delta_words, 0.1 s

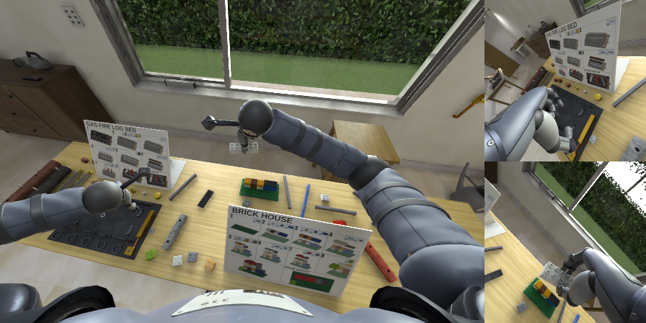R 6 415 395, -1 100 0, -5 0 100, 25, tips 14 28 124, 22 68 125, 5 68 125, -10 43 56, -22 42 51. L -388 551 260, 0 100 0, 76 0 -65, 26, tips 16 -18 106, 16 -76 108, 6 -44 74, -10 -40 66, -22 -39 59. Base. Head 0 52. Camera 766, 0 78 62, 100 0 0

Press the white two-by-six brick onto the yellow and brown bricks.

R right 12 down 54 away 4 cw 8 close 15t506542479i498476491m500477489r500500500l500500500 L right 0 open 1t500500500i500500500m500500500r500500499l500500500 B500500500
